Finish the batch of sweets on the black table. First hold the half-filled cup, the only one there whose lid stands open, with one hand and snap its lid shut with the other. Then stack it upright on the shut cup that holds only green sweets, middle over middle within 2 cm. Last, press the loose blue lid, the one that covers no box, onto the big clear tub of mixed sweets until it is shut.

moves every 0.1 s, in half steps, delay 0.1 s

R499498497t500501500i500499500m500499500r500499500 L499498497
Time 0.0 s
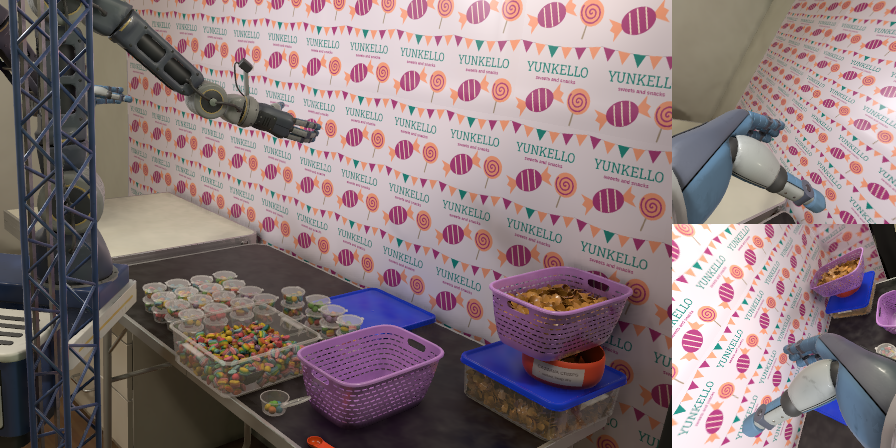C516 R484556649547504588580540455080t513490603i518589604m503590605r489590602e380502589 L374557706588508547547505412081t513510603i518411604m503411605r489410602e321503608

R515490488494502494500t500511501i500489501m500488500r500488500
R538476477483504481500t500505501i500497501m500498500r500494500
R554466468475504474500t500507501i500494501m500496500r500496500
R559462465472504471500t500504500i500496500m500495500r500496500
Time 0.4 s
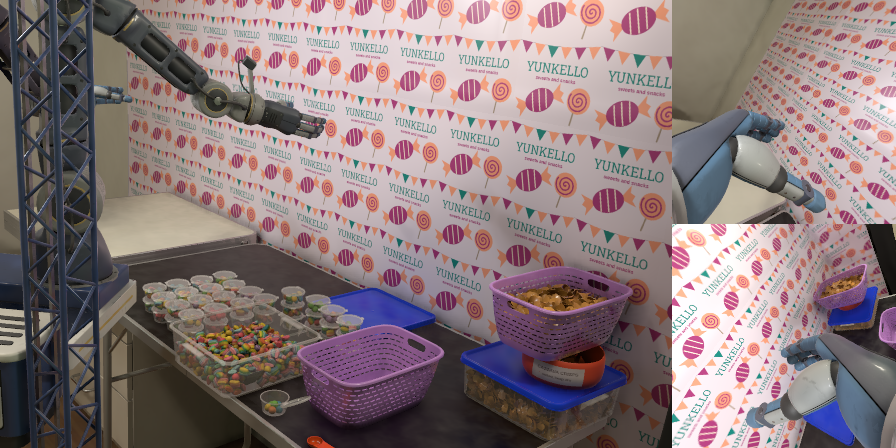C516 R489553647549508587582529451074t513496604i518583606m503584605r489582602e381501590 L374557706588508547547505412081t513510603i518411604m503411605r489410602e321503607

R557464463472504471500i500496500m500496500
R556466462474504472500t500503500i500498500m500495500
R552470461471502473500t500503500m500499500
R552470459471502473500t500507501i500497500m500498500
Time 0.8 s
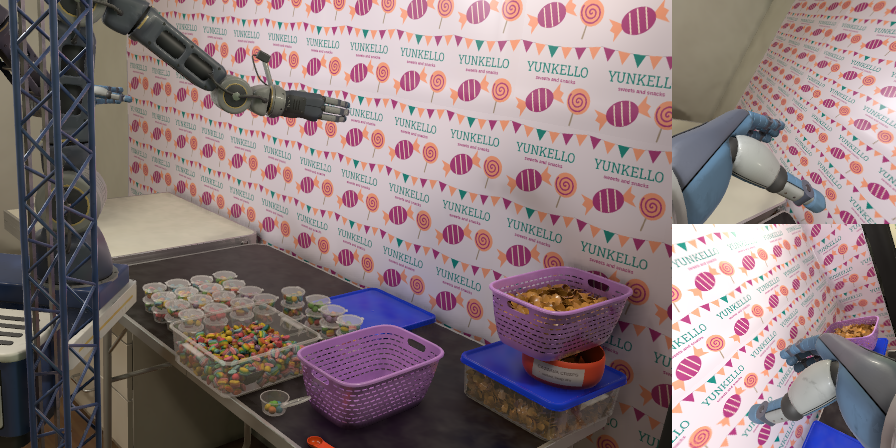C516 R501546639553515583584501446066t513501605i518579606m503579605r490578602e387502591 L374557706588508547547505412081t513510603i518411604m503411605r489410602e321503607

R551474456471502473500t500502500i500501500m500499500
R547476455471502475500t500506500i500498500m500498500
R544480452471500475500t500496500i500500499m500499500
R544484452471498475500t500496500
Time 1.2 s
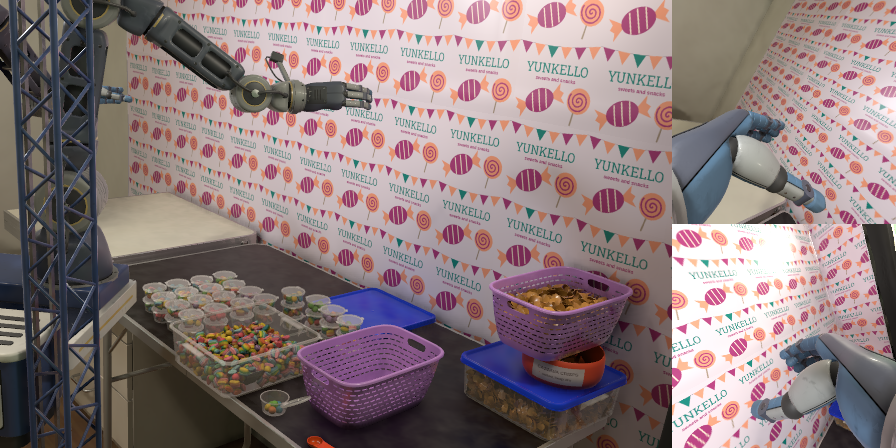C516 R512541630558523578581473448059t513506605i518578606m503578605r490578602e394502591 L374557706588508547547505412081t513510603i518411604m503411605r489410602e321503607

R543488449470498477500
R539490448470498477500i500501500
R534496446470498477500
R530502443470496477500
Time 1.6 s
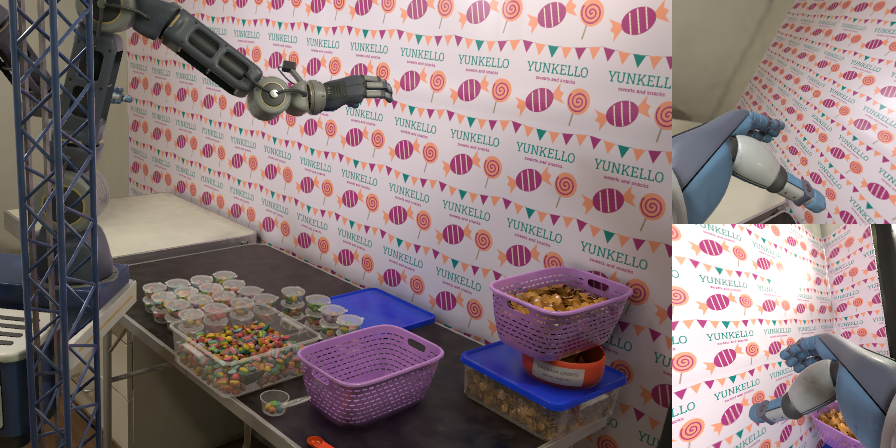C516 R521539619561530573575449458063t513501605i518578605m503577605r490578602e401503590 L374557706588508547547505412081t513510603i518411604m503411605r489410602e321503607

R527508442468496476500
R523512440467496478500
R518516441469494481500
R515520439469494481500
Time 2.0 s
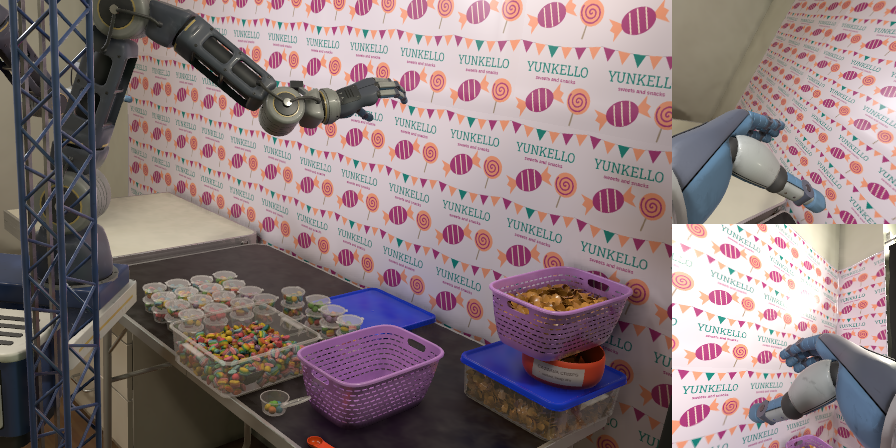C516 R527542607564537567566429476064t513501605i518578605m503577605r490578602e409505587 L374557706588508547547505412081t513510603i518411604m503411605r489410602e321503607

R512528436467494480500e539514473
R505534436467492480500
R499540436467492480500
R494544439468492483500
